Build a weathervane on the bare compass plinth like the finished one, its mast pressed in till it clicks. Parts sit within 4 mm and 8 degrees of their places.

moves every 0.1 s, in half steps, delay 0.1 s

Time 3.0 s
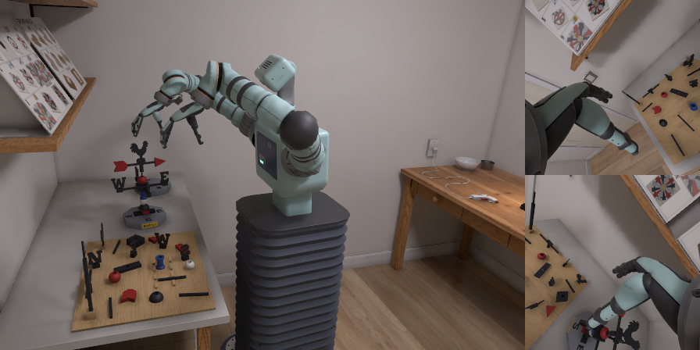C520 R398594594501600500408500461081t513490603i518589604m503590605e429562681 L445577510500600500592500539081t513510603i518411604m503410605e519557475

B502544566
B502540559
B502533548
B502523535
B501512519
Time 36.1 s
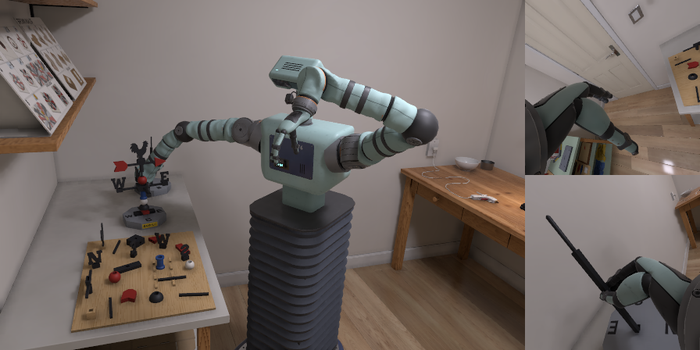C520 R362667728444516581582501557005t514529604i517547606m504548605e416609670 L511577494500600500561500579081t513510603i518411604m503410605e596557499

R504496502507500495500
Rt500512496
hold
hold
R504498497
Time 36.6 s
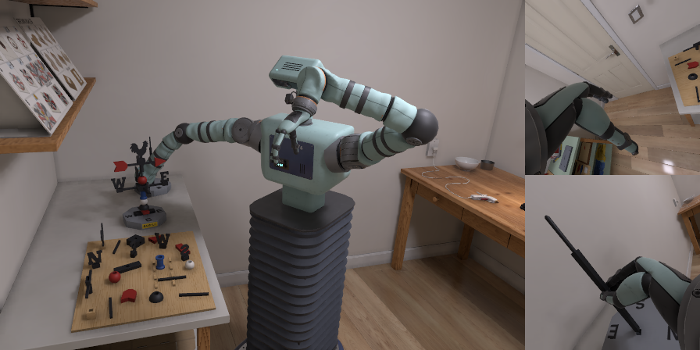C520 R362666729444515582582496557005t514529604i517547606m504548605e416611670 L511577494500600500561500579081t513510603i518411604m503410605e596557499

hold
R503500499
R503500499
R503500499
R503500499
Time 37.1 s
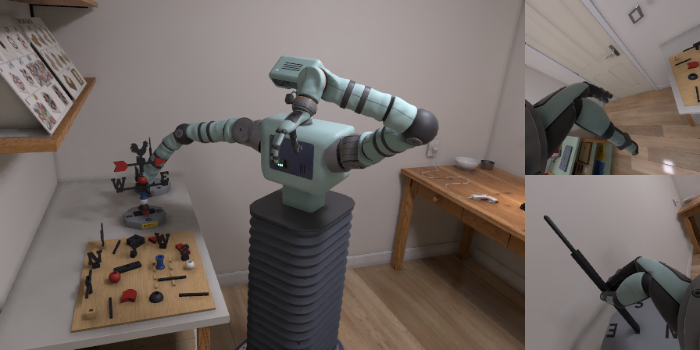C520 R362667728444515582582496557005t514529604i517547606m504548605e416612669 L511577494500600500561500579081t513510603i518411604m503410605e596557499

hold
R502500501
hold
hold
R504494502
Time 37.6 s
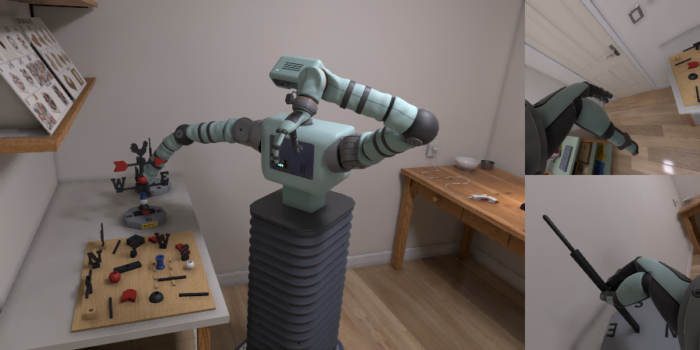C520 R362667728444515582582496557005t514529604i518547606m504548605e416612669 L512577494500600500561500579081t513510603i518411604m503410605e596557499

R504492502
R502492501
hold
hold
hold
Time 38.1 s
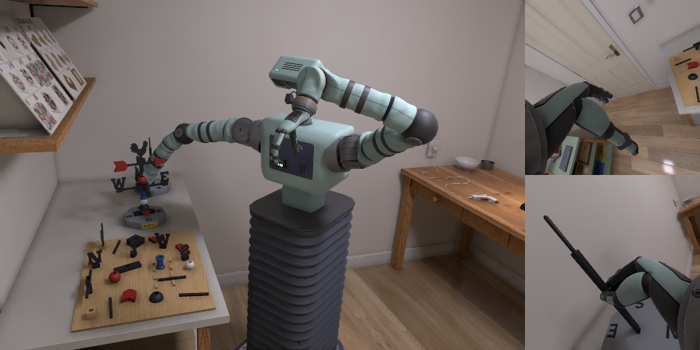C520 R362667728444515582582496557005t514529604i518547606m504548605e416611670 L511577495500600500561500579081t513510603i518411604m503410605e596557499

R503492499t500511496m499496497
R503488499
hold
hold
R504496502
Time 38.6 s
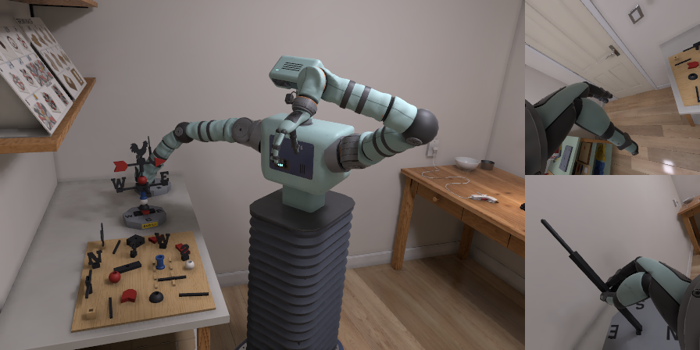C520 R362666728444515582582496557006t513529604i517546606m503547604e416610670 L511577494500600500561500579081t513510603i518411604m503410605e596557499

hold
R502496501499498502500m501497499
R503500504499496506500
R504504506501494512500
R504502504500496509500
hold
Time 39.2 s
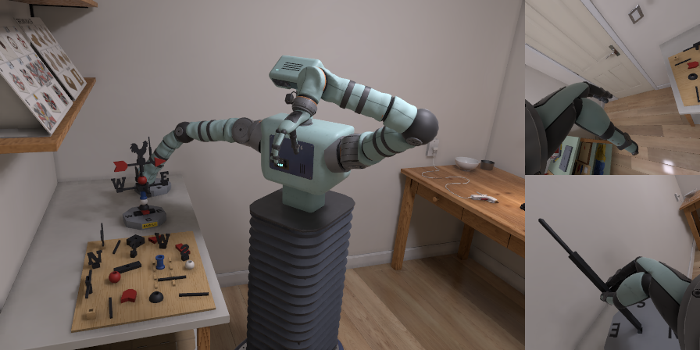C520 R362666729441512580581499559006t513529604i517546606m504548605e416610670 L511577494500600500561500579081t513510603i518411604m503410605e596557499

hold
R502494496
R499494493
R501496494502498501500
hold
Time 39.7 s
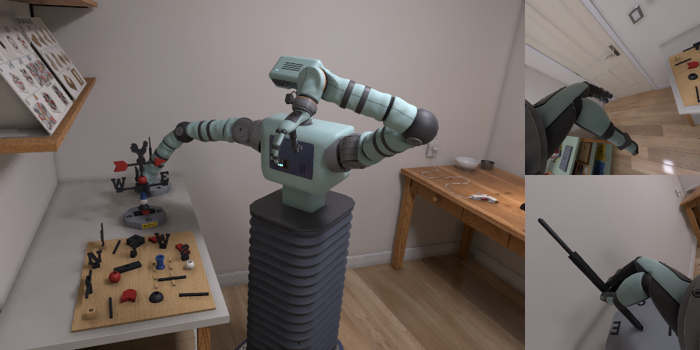C520 R362666728441512580580501560006t513529604i517546606m504548605e416610670 L511577494500600500561500579081t513510603i518411604m503410605e596557499

R504496502500500500500
hold
hold
R503496499
R502498496500498500500
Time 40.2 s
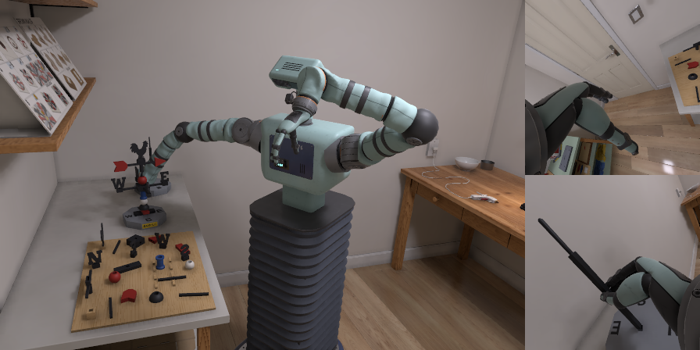C520 R362666728440511579580500560006t513529604i517546606m504548605e416610670 L511577494500600500561500579081t513510603i518411604m503410605e596557499

R502500496
R503500499
R504500502
R504500502
hold
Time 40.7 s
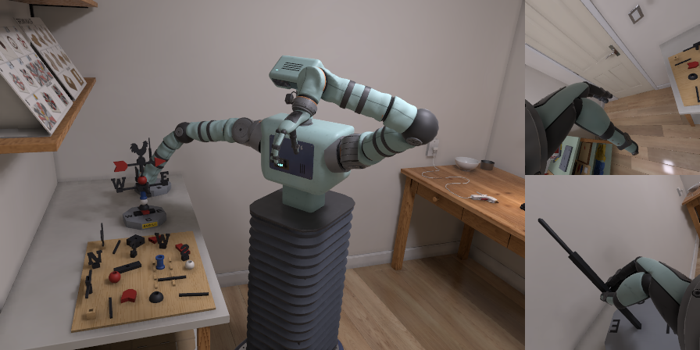C520 R362667728440511579579500561006t513529604i517546606m504548605e416610670 L511577494500600500561500579081t513510603i518411604m503410605e596557499

hold
hold
R504506502497500501500t501520492i499486494m500494497
R503516504495500502500t503529486i499480490m500491496
R503520504495500502500t504531484i499478489m500490495
R504518504495500502500
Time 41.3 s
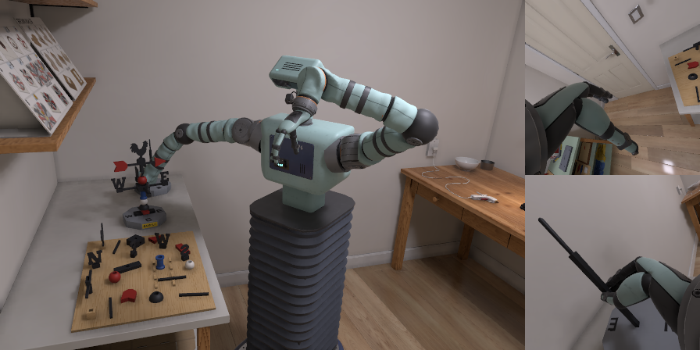C520 R362670728440513579579502561005t512530604i517546606m504548605e416612670 L512577494500600500561500579081t513510603i518411604m503410605e596557499

R503516504
R502512501
R503510499t504530485i499478488
R504514500
R502518501
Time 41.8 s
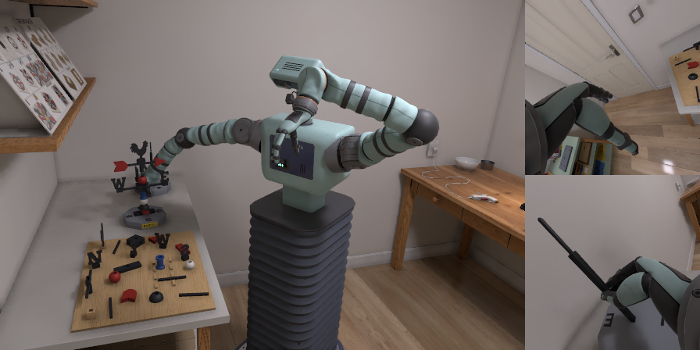C520 R362674729440513579579503561004t514530604i518546606m503547605e417617669 L512577494500600500561500579081t513510603i518411604m503410605e596557499

R500520500
R500520500
hold
hold
hold
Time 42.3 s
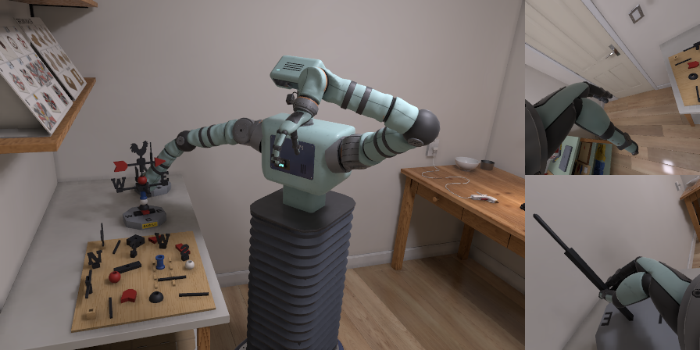C520 R362675729439513579579503561004t517530604i518546606m503547605e417619668 L512577494500600500561500579081t513510603i518411604m503410605e596557499

R500504500
R500500500
R500496500
R503492499
R503492499
Rt502531484
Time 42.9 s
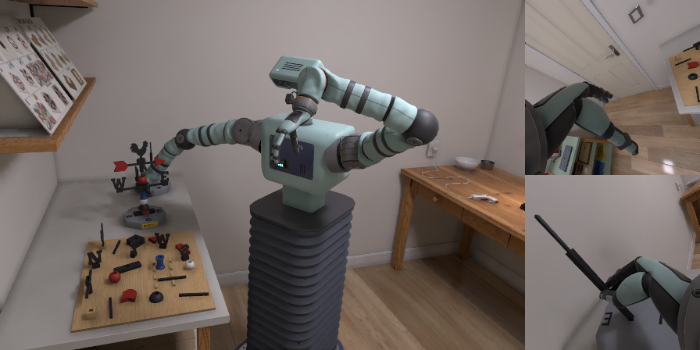C520 R362675729439514578579503561004t515530604i518546606m503547605e417617669 L512577494500600500561500579081t513510603i518411604m503410605e596557499

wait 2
Rt501516494i499488495m501495498
Rt500499500i500499500m500499500
Ri500501500m500501500
Rt500499500i500501500m500501500
Rt500499499i500502499m500502499
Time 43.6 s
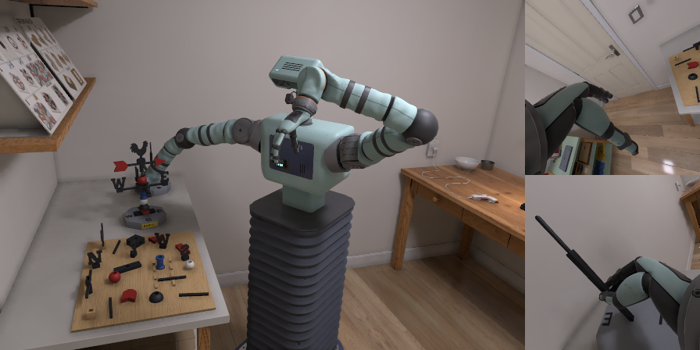C520 R362674729440514578579504561008t515528605i518548606m503549605e417616669 L512577494500600500561500579081t513510603i518411604m503410605e596557499

Rt500498499i500502499m500503499
Rt499492500i500511499m500509500
Ri500511499m500509500
Rt498494501i500508500m500506501
Rt499498500
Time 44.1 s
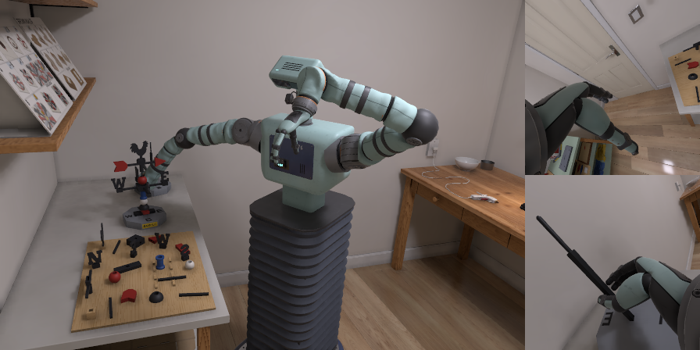C520 R362674728440514578579504561025t514521604i518559605m503558605e417616669 L511577494500600500561500579081t513510603i518411604m503410605e596557499

hold
Rm501500500
R508496493
R521492477
R534478472
R541456481
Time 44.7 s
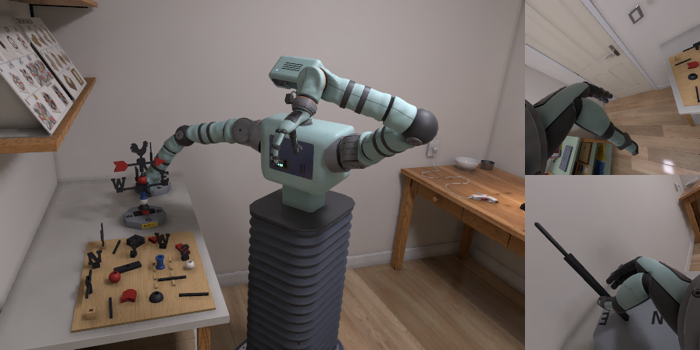C520 R366673725439514578579504561026t513520604i518559605m504558605e416610671 L511577494500600500561500579081t513510603i518411604m503410605e596557499

R543438495
R542422515
R541412525
R542406528
R540402527
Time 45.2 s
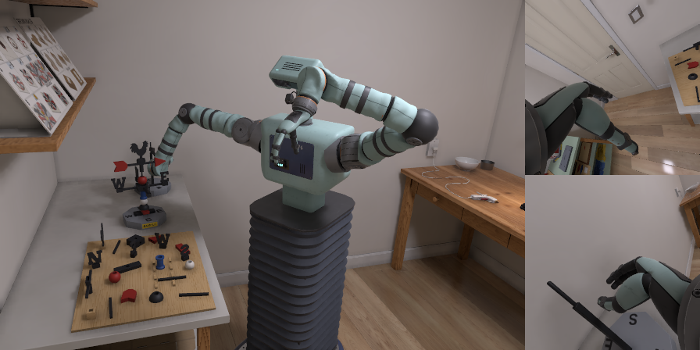C520 R377652727439514578579504561026t513520604i518559605m504558605e421586679 L512577495500600500561500579081t513510603i518411604m503410605e596557499

R539398524
R533394514
R524392501e553420515
R514394485e554432514
R505400464e547446508
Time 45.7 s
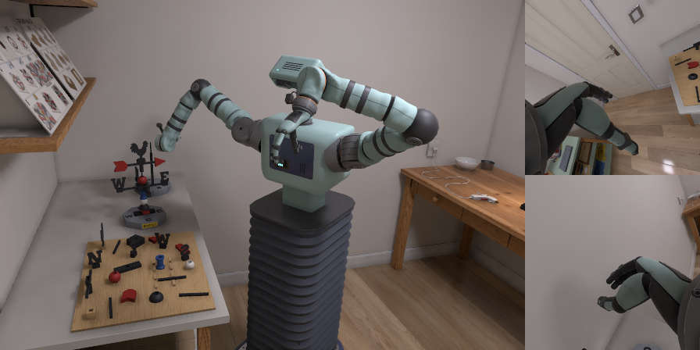C520 R384627729439514578579504561026t513520604i518559605m504558605e432566682 L511577494500600500561500579081t513510603i518411604m503410605e596557499

R494410445
R486420430
R480430420
R476442414500498500500
R474454413499490497500
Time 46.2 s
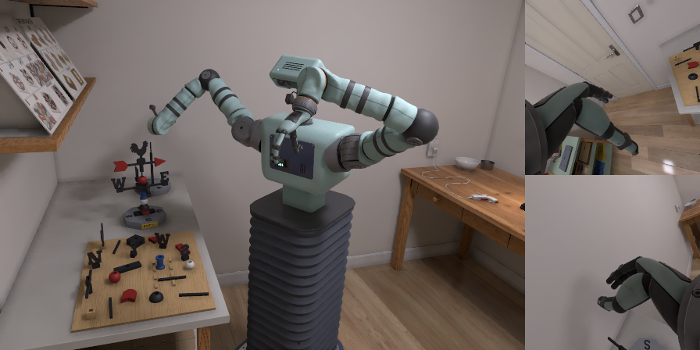C520 R380606712439515578579504561026t513520604i518559605m504558605e441556682 L512577494500600500561500579081t513510603i518411604m503410605e596557499

R475462416496480491500
R480468420494472486500
R482474426493468483500e506504510
R482480428493468483500
R483484431493468483500
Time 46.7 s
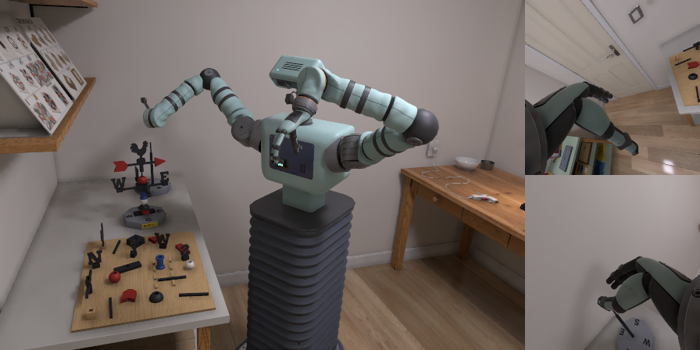C520 R373597687425528560562499579026t513520604i518559605m504558605e441555682 L512577494500600500561500579081t513510603i518411604m503410605e596557499

R484486434493468483500
R484488434493470483500
R486492435493470483500
R488494436493468483500
R490494436495468484500
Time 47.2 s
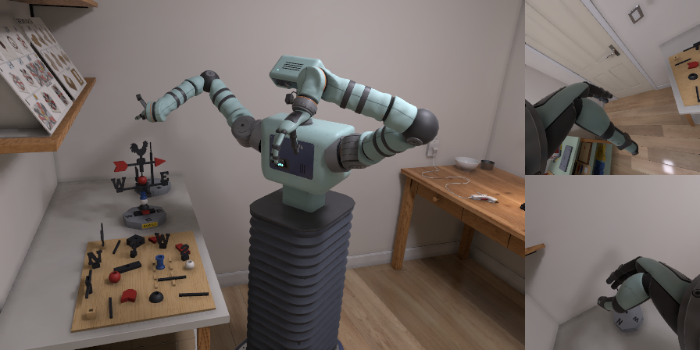C520 R368596669418543537539496592026t513520604i518559605m504558605e440557683 L511577494500600500561500579081t513510603i518411604m503410605e596557499

R490498435496470482500
R490502435496470482500e480524499
R491504433496468482500e479526498
R492506431496468482500
R493510429496468482500
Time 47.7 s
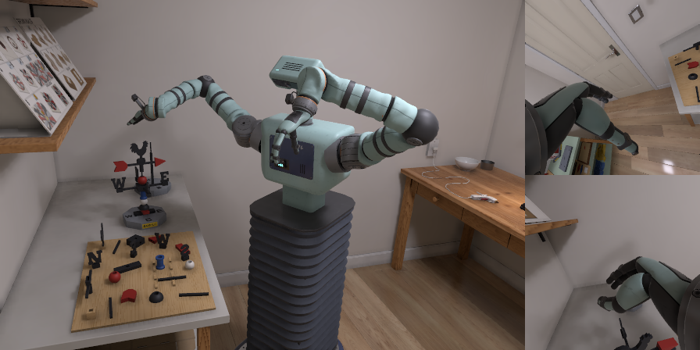C520 R365597650420559510510496599026t513520604i518559605m504558605e436563683 L512577494500600500561500579081t513510603i518411604m503410605e596557499

R497514427497468483500
R499518423499468484500
R501522418499468484500
R503526414501468485500
R507532411500468487500
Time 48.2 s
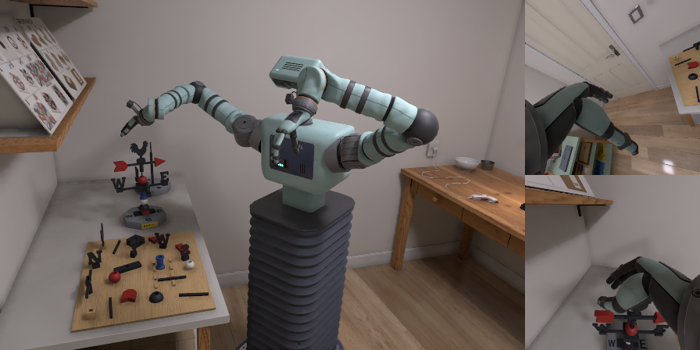C520 R363604628431571487479498598026t513520604i518559605m504558605e427568678 L512577494500600500561500579081t513510603i518411604m503410605e596557499

R510536409500468487500
R516540407501470489500
R519542409501472494500
R524544409502474496500
R527546411501476498500
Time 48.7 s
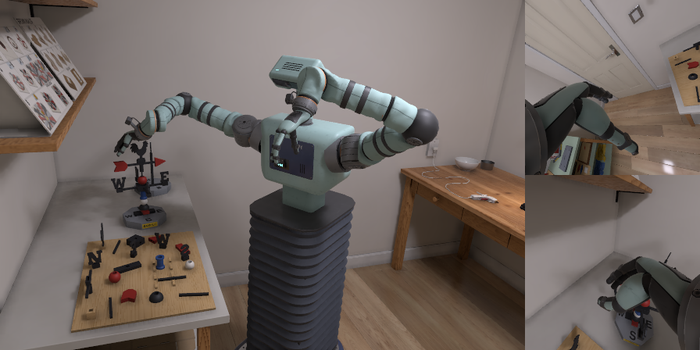C520 R367617599446578470451500587026t513520604i518559605m504558605e414581664 L512577494500600500561500579081t513510603i518411604m503410605e596557499

R528548413499480497500
R532550415500486500500
R533554418500490500500
R533558418e483544418
R533560422
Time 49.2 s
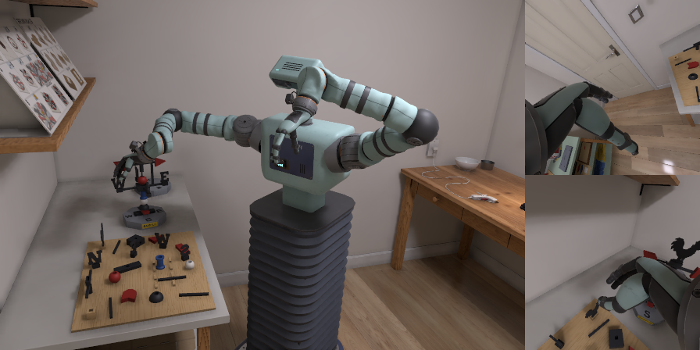C520 R375633575451579464441500581026t513520604i518559605m504558605e407594644 L512577494500600500561500579081t513510603i518411604m503410605e596557499

R534564428
R534572432
R532576436
R529580443
R524586452
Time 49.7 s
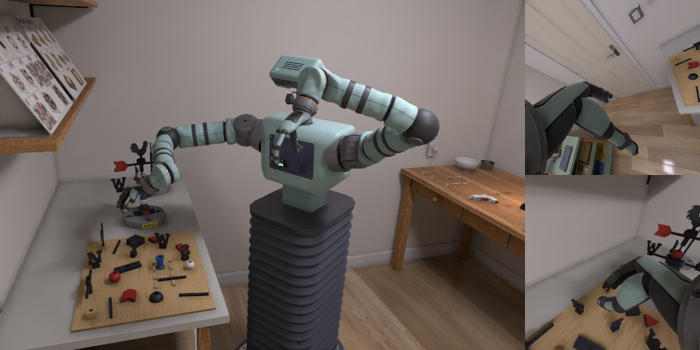C520 R383654555450579464441500581026t513520604i518559605m504558605e409609624 L512577494500600500561500579081t513510603i518411604m503410605e596556499

R522590462
R519592471
R513586479
R507572490
R504556497
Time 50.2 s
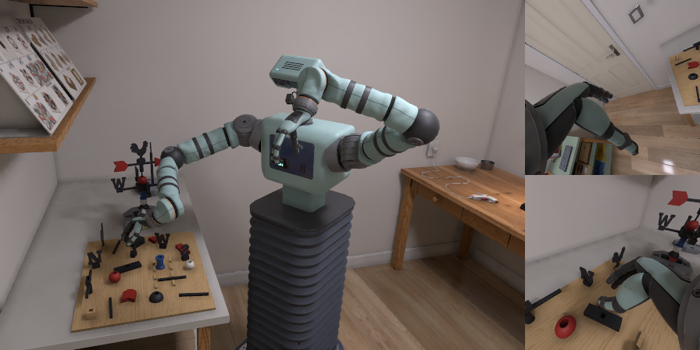C520 R387676547450579464441500581026t513520604i518559605m504558605e414621614 L512577494500600500561500579081t513510603i518411604m503410605e596556500

R502544501
R502528501
hold
hold
hold
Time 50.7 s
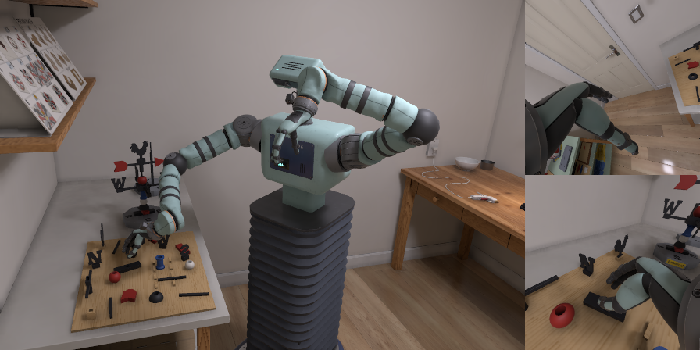C520 R387685547451579464441500580026t513520604i518559605m504558605e417626612 L512577494500600500561500579081t513510603i518411604m503410605e596556500

hold
hold
R500498504
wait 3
Rt500499501i500501501
Rt499493502i499508502m500493495
Rt499482501i497519501m500482481
Rt500474499i496523499m501481469
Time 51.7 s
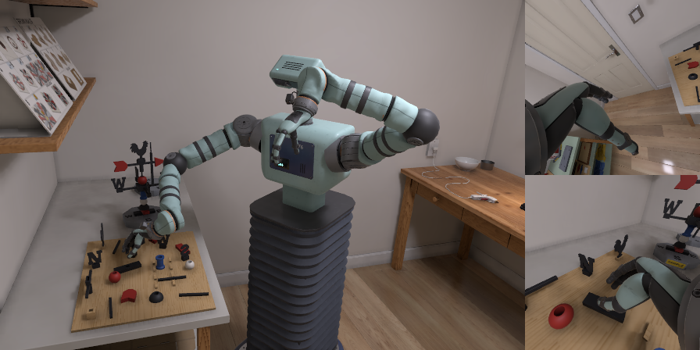C520 R387685547451579464441500580028t513519605i518561606m504557604e416626612 L512577494500600500561500579081t513510603i518411604m503410605e596556499

Rt500476498i496522497m502486465
Rt500484497m502496477
Rm500498490
Rm500499495
hold
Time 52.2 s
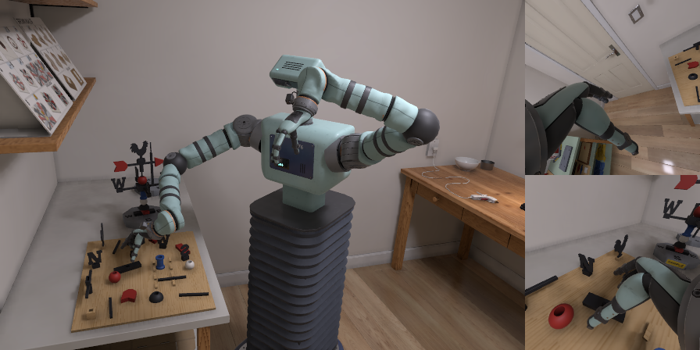C520 R387685547451579464441500580060t513490603i513589604m505537565e416626612 L512577494500600500561500579081t513510603i518411604m503410605e596556500

hold
hold
hold
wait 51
R502502501t500503501i499496501
R502508501t500512502i499489502
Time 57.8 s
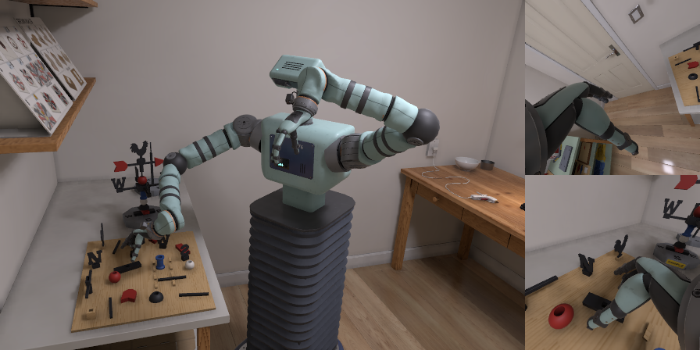C520 R387685547451579464441500580060t512490603i513588604m505536563e417626612 L512577494500600500561500579081t513510603i518411604m503410605e596556500

R501512503t501517501i500484501
R501512503t500515501
R501512503t500511500i500490500
R502512501t500505500i500497500
R502512501t501515499i501486499m500500498
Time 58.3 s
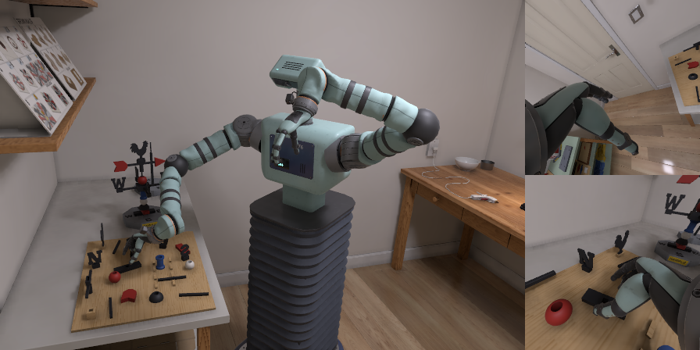C520 R387689547451579464441500580033t513508605i513571605m505536563e418628612 L512577494500600500561500579081t513510603i518411604m503410605e596556500

R502512501t500504500i500496500m500501500
R502510501t501510499i501490499m500500499
R501510503499500502500t499496500i499503500m500500501
R501512503
R501512503
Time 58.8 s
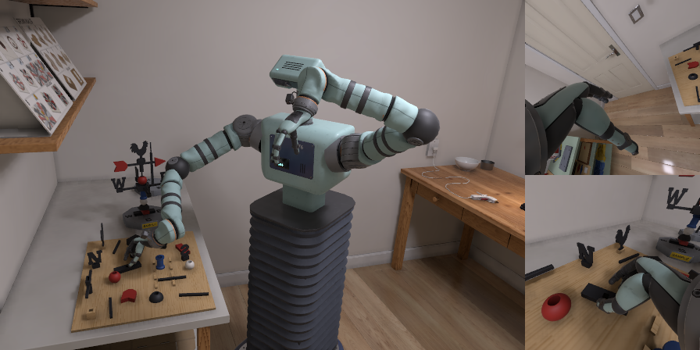C520 R387694547450578463441500581024t513514604i513564605m505536562e419630610 L512577494500600500561500579081t513510603i518411604m503410605e596556500

R501512503t500498500
R501512503i500501500
R502512501
R502510501
hold
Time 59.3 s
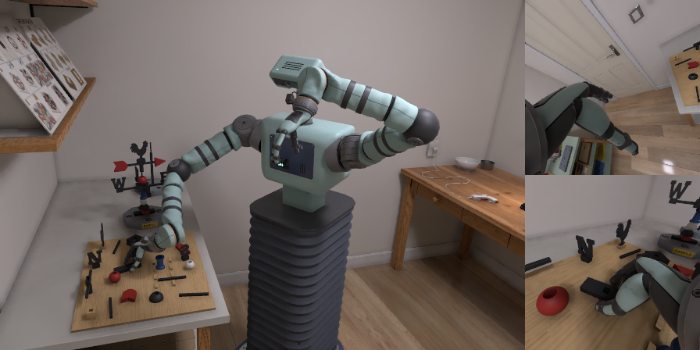C520 R387697547450578463441500580027t513512604i512566605m505536562e420632610 L512577494500600500561500579081t513510603i518411604m503410605e596556500

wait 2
Rt499503500i500497500
Rt499505500i500495500
hold
R501498503t499504500i500495500
Rt499504500i500495500
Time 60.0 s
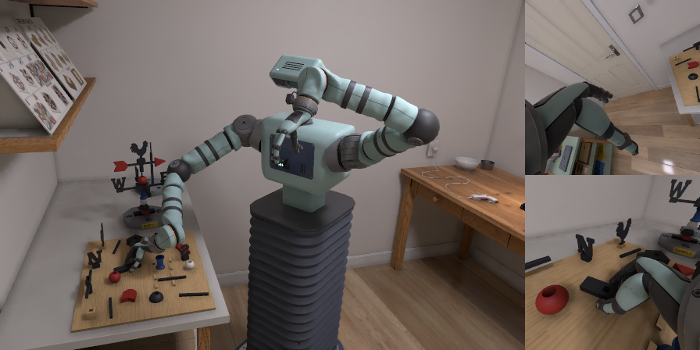C520 R387698547450578463441500580021t513516604i513562605m505536562e421632610 L512577494500600500561500579081t513510603i518411604m503410605e596556499

Rt499504500
Rt499504500i500495500
Rt499504500i500495500
Rt499505500i500495500
Rt499505500i500495500
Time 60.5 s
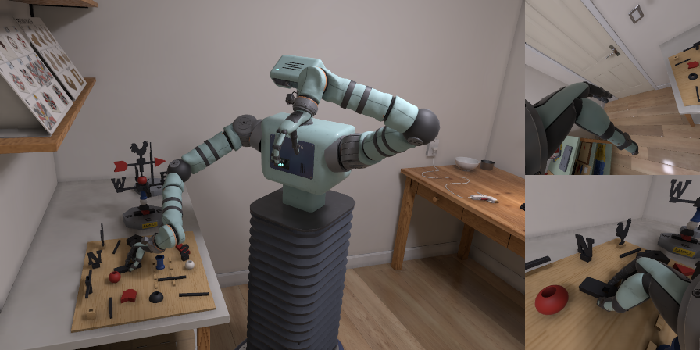C520 R387698547450578463441500580014t514519605i513556606m505536562e421632610 L512577494500600500561500579081t513510603i518411604m503410605e596556499

Rt499504499i500496499
Rt500510497i502490497m500500498
Rt501516495i503484494m500500497
Rt501518495i503483494
R501496503t500512497i501489497m500500497
R501480503t500507498i500494498m500500497
